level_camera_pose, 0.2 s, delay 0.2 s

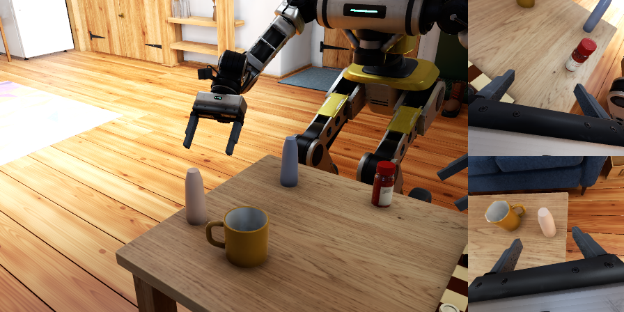R -66 385 838, -28 68 -67, -92 0 38, 92. L 423 434 717, -75 65 11, 16 2 99, 110. Camera 533, -1 44 90, 100 3 0
R483596459472568433408500538092 L606608429425565511516502599110

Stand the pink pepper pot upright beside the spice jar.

R480605452473568432407500537092
